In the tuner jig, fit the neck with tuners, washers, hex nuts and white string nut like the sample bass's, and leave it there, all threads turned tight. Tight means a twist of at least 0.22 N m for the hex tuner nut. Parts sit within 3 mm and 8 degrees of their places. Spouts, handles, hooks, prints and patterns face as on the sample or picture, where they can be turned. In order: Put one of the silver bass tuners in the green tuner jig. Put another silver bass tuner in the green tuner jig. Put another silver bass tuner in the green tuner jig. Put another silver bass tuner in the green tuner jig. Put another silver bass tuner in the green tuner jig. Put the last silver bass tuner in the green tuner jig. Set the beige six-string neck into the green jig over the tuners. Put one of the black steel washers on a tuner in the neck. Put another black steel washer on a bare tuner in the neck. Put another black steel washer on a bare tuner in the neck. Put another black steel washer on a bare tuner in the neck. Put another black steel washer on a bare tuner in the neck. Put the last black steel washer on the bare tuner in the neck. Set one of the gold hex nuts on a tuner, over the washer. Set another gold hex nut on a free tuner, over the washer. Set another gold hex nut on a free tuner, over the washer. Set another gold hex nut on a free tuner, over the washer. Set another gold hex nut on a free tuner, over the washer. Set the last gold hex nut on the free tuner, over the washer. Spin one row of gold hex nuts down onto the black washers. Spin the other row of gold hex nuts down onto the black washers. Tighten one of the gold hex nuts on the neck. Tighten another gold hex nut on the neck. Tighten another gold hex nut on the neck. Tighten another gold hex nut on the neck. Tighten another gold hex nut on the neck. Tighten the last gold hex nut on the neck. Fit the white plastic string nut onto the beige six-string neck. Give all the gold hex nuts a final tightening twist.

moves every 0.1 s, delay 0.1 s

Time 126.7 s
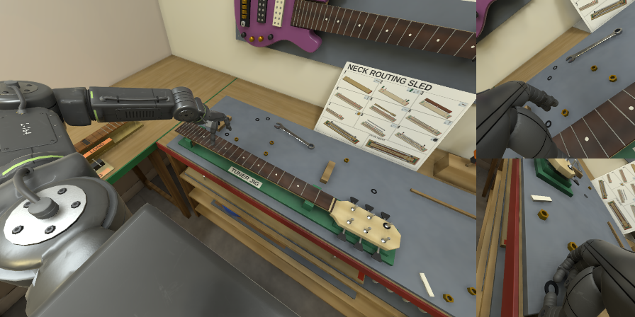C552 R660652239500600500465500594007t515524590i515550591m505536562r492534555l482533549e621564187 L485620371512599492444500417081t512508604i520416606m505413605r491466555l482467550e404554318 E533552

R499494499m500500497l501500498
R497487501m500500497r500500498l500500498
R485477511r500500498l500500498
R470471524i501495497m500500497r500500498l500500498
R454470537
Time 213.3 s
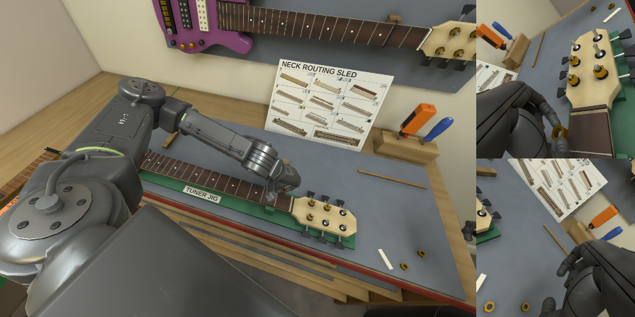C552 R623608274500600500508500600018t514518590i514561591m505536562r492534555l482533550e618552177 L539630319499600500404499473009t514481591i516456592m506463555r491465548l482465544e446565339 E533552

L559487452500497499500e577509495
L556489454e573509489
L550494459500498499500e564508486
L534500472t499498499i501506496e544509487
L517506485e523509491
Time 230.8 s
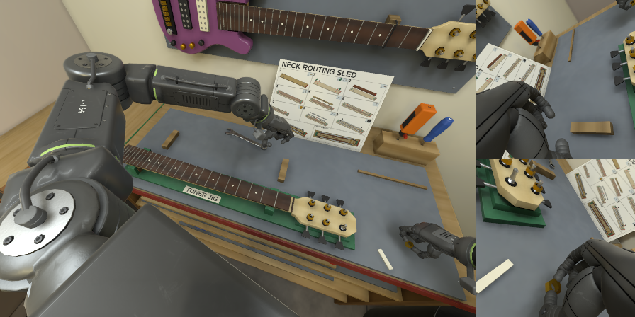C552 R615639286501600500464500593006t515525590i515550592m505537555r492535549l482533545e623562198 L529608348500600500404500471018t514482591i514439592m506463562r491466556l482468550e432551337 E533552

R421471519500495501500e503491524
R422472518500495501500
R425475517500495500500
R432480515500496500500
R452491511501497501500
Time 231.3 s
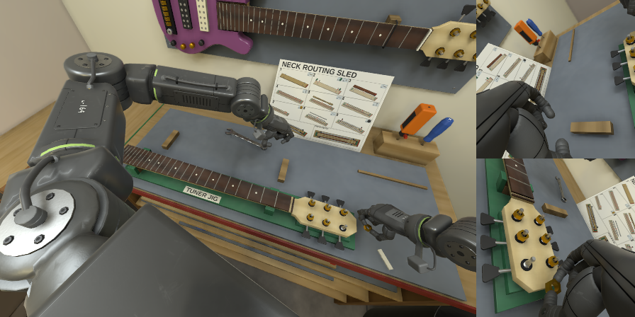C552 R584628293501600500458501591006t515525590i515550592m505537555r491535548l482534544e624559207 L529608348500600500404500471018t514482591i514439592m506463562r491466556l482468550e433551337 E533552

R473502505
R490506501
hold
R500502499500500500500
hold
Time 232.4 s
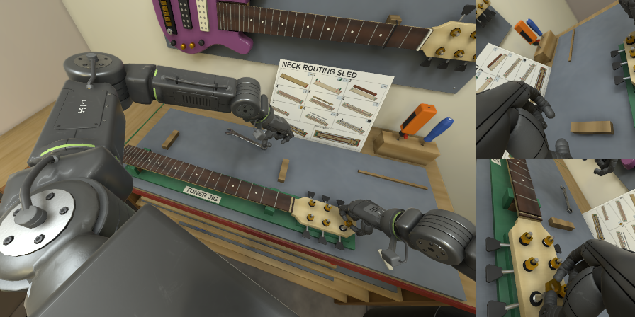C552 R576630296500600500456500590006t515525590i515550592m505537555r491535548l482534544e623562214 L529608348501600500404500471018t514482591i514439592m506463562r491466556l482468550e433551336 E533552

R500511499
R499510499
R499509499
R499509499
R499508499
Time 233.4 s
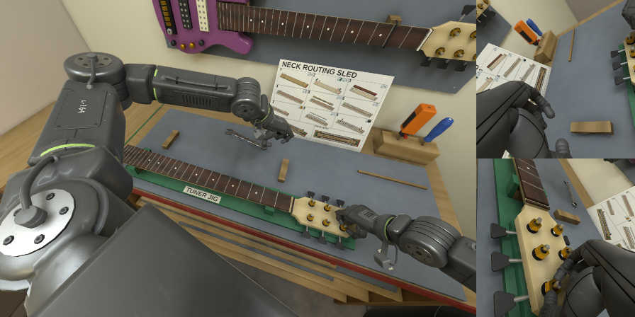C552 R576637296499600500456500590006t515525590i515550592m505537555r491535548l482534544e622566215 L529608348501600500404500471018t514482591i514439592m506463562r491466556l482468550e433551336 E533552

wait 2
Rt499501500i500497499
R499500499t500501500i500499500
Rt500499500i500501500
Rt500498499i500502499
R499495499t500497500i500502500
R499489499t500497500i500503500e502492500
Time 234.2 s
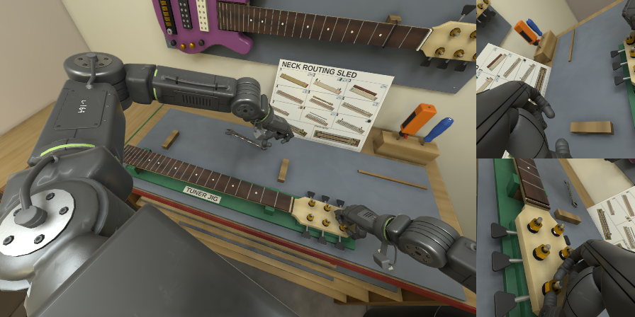C552 R576638296499600500456500590009t515523590i515552592m505537555r491535548l482534544e622566215 L529608348501600500404500471018t514482591i514439592m506463562r491466556l482468550e433551337 E533552

R500479499t499493500i499509500m500499503r500499502l500500501e503487498
R500472499t499496500m500500505r501498503e503484498
R500472499m500500505r500499505l500499504
R499477499m500500504
R499486499t500501500m500500503r500501503l501499503
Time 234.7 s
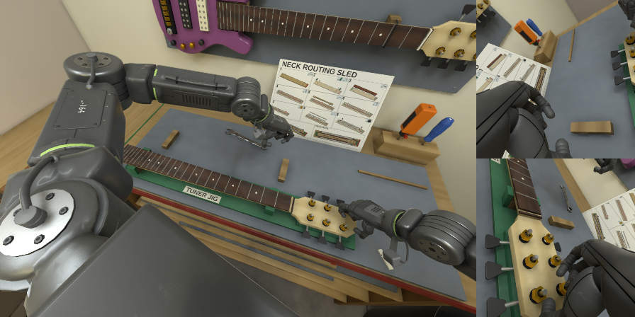C552 R576629296499600500456500590019t514517591i514561592m505537560r492534552l482533547e623562214 L529607348501600500404500471018t514482591i514439592m506463562r491466556l482468550e433551336 E533552

Rr500500502l501499502
Rl500500501
Rl500500501
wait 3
B499499500
B494493500
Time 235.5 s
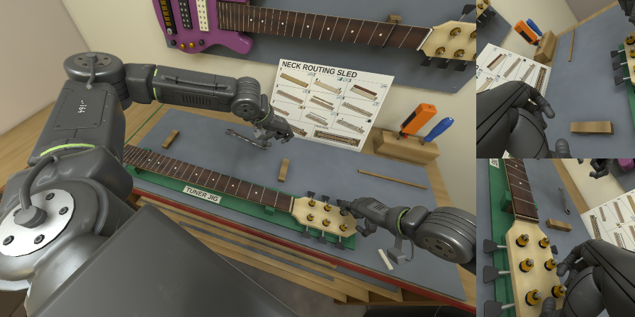C552 R576626296499600500456500590018t514518591i514561592m505537562r491534555l482533550e623560214 L529607348501600500404500471018t514482591i514439592m506463562r491466556l482468550e433551336 E533552

B484481500
B475470500
L502496491501500501500 B470464500
B472467500
B479475500
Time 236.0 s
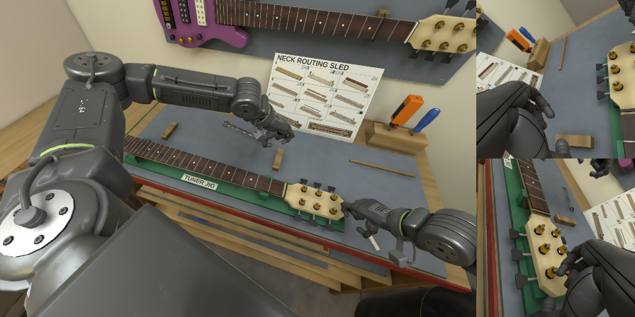C552 R576626295499600500456499590018t514518591i514561592m505537562r491534555l482533550e623560215 L529607347500600500404500471018t514482591i514439592m506463562r491466556l482468550e432551339 E533552

B490489500
hold
hold
hold
hold
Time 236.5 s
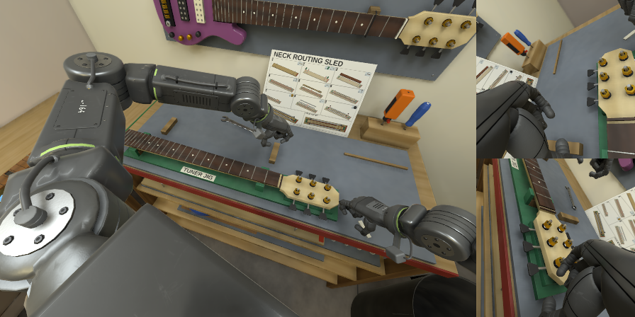C553 R576627296499600499456500590018t514518591i514561592m505537562r491534555l482533550e624560213 L529608348500600499404500471018t514482591i514439592m506463562r491466556l482468550e433551335 E533552

hold
hold
L500500500
R499500502
hold
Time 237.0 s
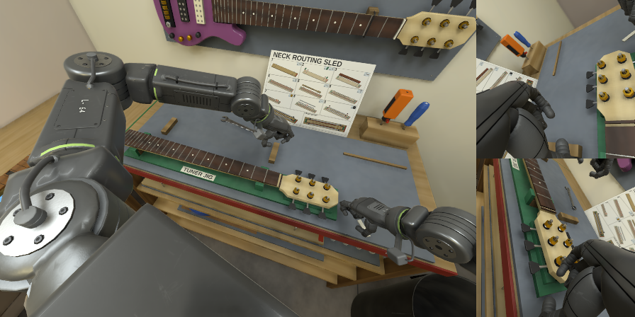C552 R576626296499600500456500590018t514518591i514561592m505537562r491534555l482533550e623560214 L529607348500600500404500471018t514482591i514439592m506463562r491466556l482468550e433551337 E533552

hold
hold
hold
hold
Lt500502503i500497504m499500504
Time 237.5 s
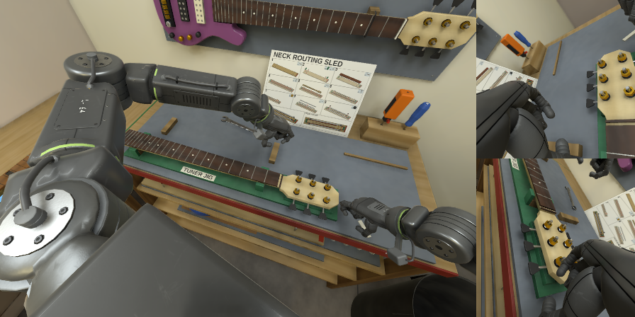C552 R576626296499600500456500590018t514518591i514561592m505537562r491534555l482533550e623560214 L529607348500600500404500471018t514482591i514439592m506463562r491466556l482468550e433551337 E533552

Lt500509510i500488511m499499518r500503509l501501503
Lt501520513i501478512m498481535r499490534l501499522
Lt501524509i503479507m498454537r498467545l498479539
Lt499519503i504486501m499455523r498445533l493449532
Li503494499m500470507r499459513l494448512
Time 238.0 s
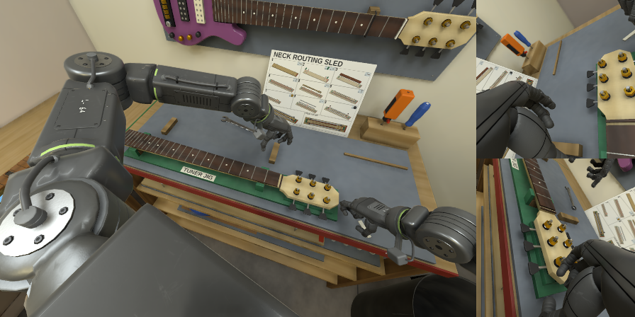C552 R576626296499600500456500590018t514518591i514561592m505537562r491534555l482533550e623560214 L529607348500600500404500471068t514505605i515414605m503433604r490447598l481458584e433551337 E533552

Lm500485500r500479500l497470497
Lm500493499r500489498l500489496
hold
hold
Rt500498503i500503504m500500504r500500501 Ll500498499
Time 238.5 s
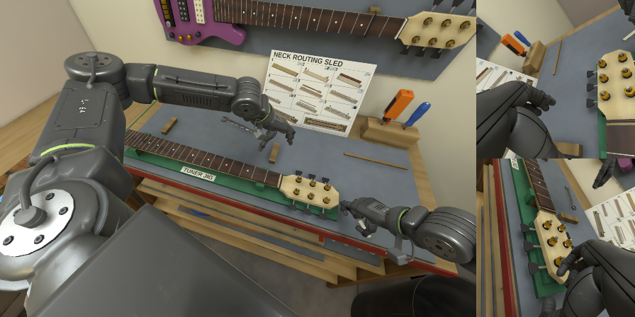C552 R576626296499600500456500590018t514518591i514561592m505537562r491534555l482533550e623560214 L529607348500600500404500471081t513510603i517412605m503411605r489410602l477414587e433551337 E533552

Rt501491510i500512511m499501518r500498510l501499503
Rt501480513i502521512m498519535r499510535l501501522
Rt501476509i503520507m498546537r497535545l498520539
Rt499481502i504514501m499545523r498555533l493549533
Rt498490499m500530507r499540512l493550513
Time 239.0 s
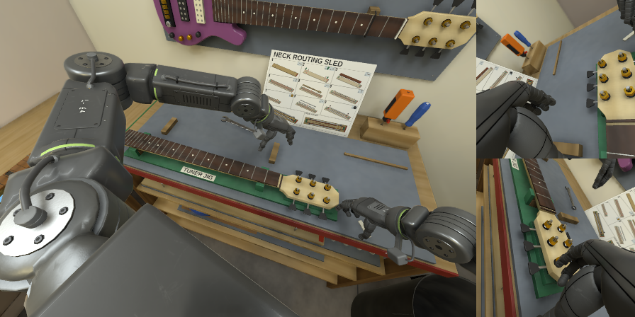C552 R576626296499600500456500590068t515495605i516585605m503567604r490554599l481541584e623560214 L529607348500600500404500471081t513510603i517412605m503411605r489410602l476412586e433551337 E533552

Rm500515500r501520500l497530497
Ri500501500m500507499r500510498l500512495
hold
hold
hold
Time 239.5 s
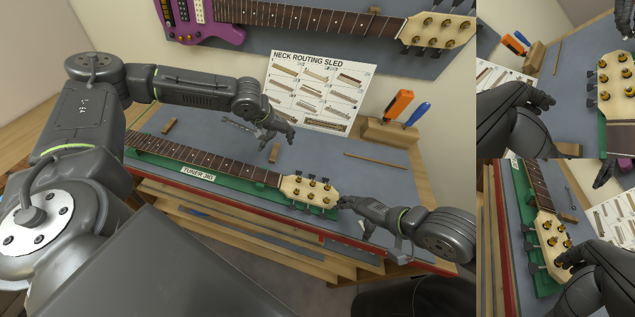C552 R576626296499600500456500590081t513489603i518589604m503589605r489590602l477585587e623560214 L529607348500600500404500471081t513510603i517412605m503411605r489410602l476412586e433551337 E533552

Rl500501500
hold
Rl500502499
hold
R497499501500502500500t500505501i500495501m500495500r500495500l500497502 Lt499490501i500505501m500505500r500505500l500503502
R491499506500505500500t500510501i500490501m500489500r500489500l500492504 Lt499485501i500511501m500511500r500511500l500508504
R480498513500511501500t500513501i500488501m500488500r500488500l500491504 L498502498t500485501i500510500m500512500r500512500l500509504
R467497524500519501500t500513500i500488500m500488500r500488500l500491504 L494508497t500488500i500507499m500512500r500512500l501509504
R456495533500526502500t500512500i500489500m500488500r500488500l500492502 L486518494500501500500t500487500i500507499m500512500r500512500l501508502
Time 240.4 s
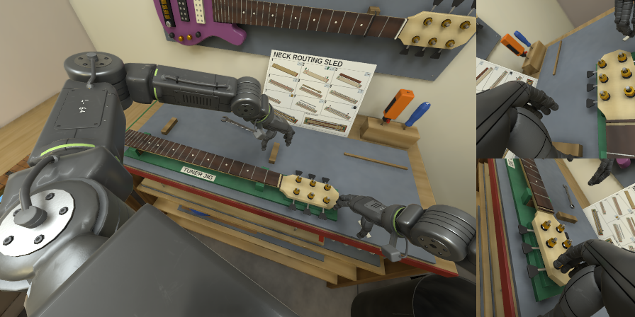C552 R574626297499600500460500592068t513499604i517579606m503579605r489580602l476580590e623561216 L529607348500600500404500471063t512497604i517423606m503421605r489420602l476419589e433551337 E533552

R448494539500531502500t500512500i500489500m500488500r500488500l501488501 L476530491500502500500t500487500i500511500m500512500r500512500l500511501
R444493542501534503500t500513500i500489500m500488500r500488500l501488500e469528569 L468541488500503500500t500488500i500511500m500512500r500512500l500513500
R442493542501535503500t500511500i500488500m500488500r500488500l500489500e460525573 L464547486500504500500t500491500i500512500m500512500r500512500l500512500
R443494541501534503500t500509500i500494500m500495500r500495500l500496500e454511575 L467544487500504500500t500497500m500505500r500505500l500506500
R447497538501531502500t500503500i500495500m500496500r500496500l500495500e451496573 L474535489t500498500i500506500m500505500r500505500l500505500
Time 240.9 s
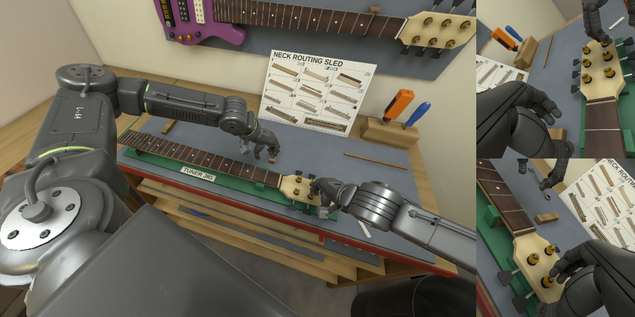C552 R554625312496600500501501600031t513518605i517561606m503561605r489561602l477563592e614572240 L520620344500600500404500473028t512479605i517438606m503439605r489439602l477437592e426555333 E533552

R457502530501525502500t500499500i500498500m500499500e456485561 L483523492500502500500t500498500i500502500m500501500
R474507519501516501500t500504499i500495499m500497500e470486539 L491512495t501493498i500503499m500503499
R489508508501508500500t500501500i500499500m500499500e484492519 Lt500499500i500502500m500501500
Rt500503500i500499500e494496507
R501502498t500500501i500502500
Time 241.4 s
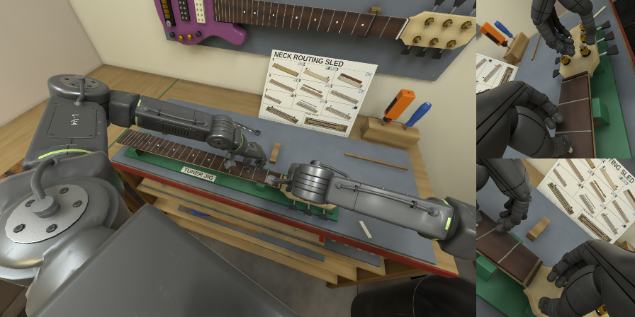C552 R539626324493600502532500595020t513523604i517555605m503556605r489557602l477558592e599569261 L513630341500600500403500476017t513474604i517444605m503444605r489444602l477442592e422558330 E533552

Ri500501500
Rt500499500 Lt500501500
hold
hold
hold
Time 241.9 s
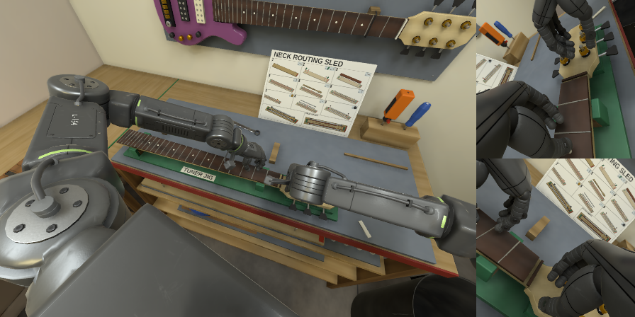C552 R539626324494600502533500594021t513522605i517556605m503556605r489557602l477558592e598569262 L513630342500600500403500476020t513477605i517445606m503444605r489444602l477442592e421558330 E533552

L501499498
R501500497 L502499498
hold
R501499498
hold
hold
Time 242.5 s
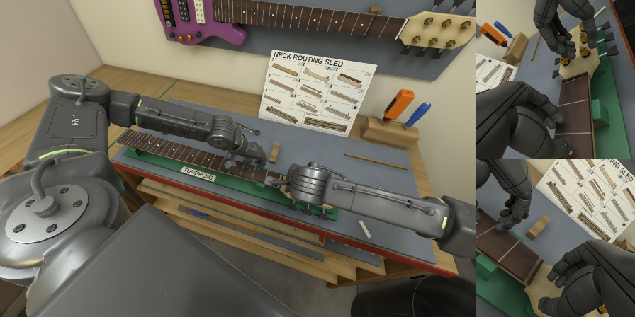C552 R539627324494600502533500594022t513522605i517556605m503556605r489557602l477558592e598569262 L513630342500600500403500476020t513477605i517445606m503444605r489444602l477442592e421558331 E533552

L500500498
L500502498
L500504498
L500506498
L500508499
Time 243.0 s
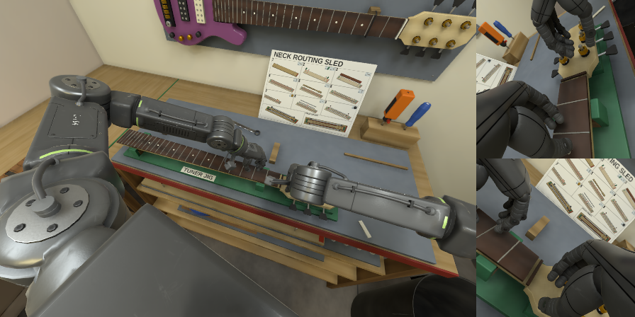C552 R539626324494600502533500594022t513522605i517556605m503556605r489557602l477558592e599569262 L513631341500600500403500476020t513477605i517445606m503444605r489444602l477442592e422559331 E533552

L500508499
L500507498
L500505498
hold
L500502498501499500500
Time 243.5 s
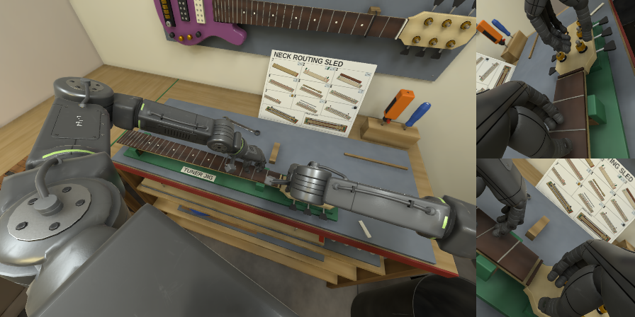C552 R539626324494600502533500594022t513522605i517556605m503556605r489557602l477558592e599569262 L513633342500600500403500476020t512477605i517445605m503444605r489444602l477442592e422560331 E533552

Li501499500
hold
L500502499500500500500
hold
hold
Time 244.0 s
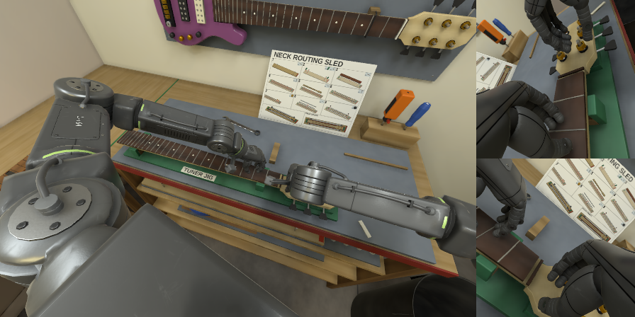C552 R539626324494600502533500594022t513522605i517556605m503556605r489557602l477558592e599569262 L513633342500600500403500476020t512477604i518445605m503444605r489444602l477442592e422560331 E533552

hold
L500503498
L500505498
L500506498
L500507499t501500500
Li500499500
L500507499
hold
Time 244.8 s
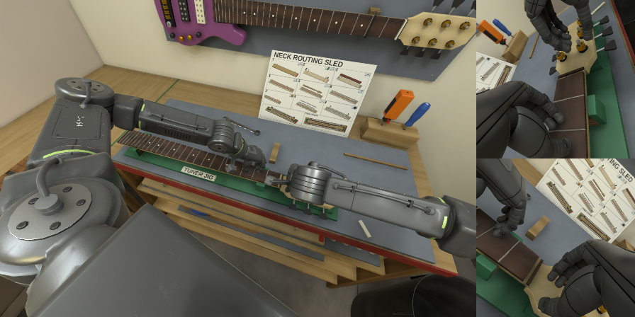C552 R539626324494600502533500594022t513522605i517556605m503556605r489557602l477558592e599569262 L514633342500600500403500476020t512477604i518445605m503444605r489444602l477442592e423560331 E533552

hold
R500509501e499498502 Lt501497500i500501500m500501500
R501517501500500501500e497496504 L500508499t501493499i500503500m500502500
R501523502e496500504
R501522501
R501517500 L499507499
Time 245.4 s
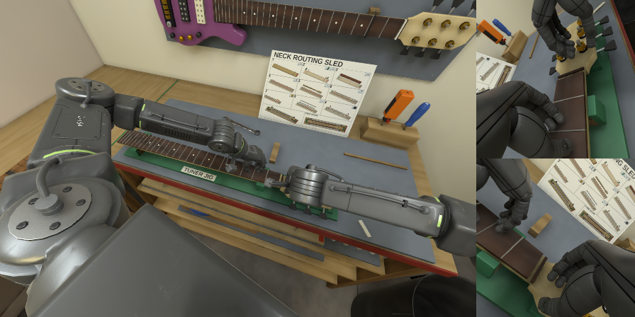C552 R539631325493600502533500594022t513522605i517556605m503556605r489557602l477558592e598568263 L514633342500600500403500476019t512477604i518445605m503446605r489444602l477442592e423560332 E533552

R504511498 Lt501494499
R518506493 Lt501496500i500501500m500499500
R534502488
R548501483e533490468 Lt500499500
R555501479r500496499e535490462
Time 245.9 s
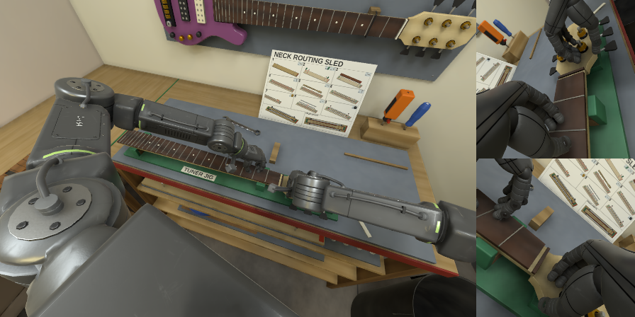C552 R543635323493600502532500595022t513522605i517556605m503556605r490560603l477558592e601570260 L514633342501600500403501476016t513474604i518445605m503446605r489444602l477442592e423560331 E533552

R557501478e533494458 Lt500501500i499501500
R556500479m500499500e531494456
R557501479e528492456 L499508499
R554501481m500498500 Lm500499500
R542500493
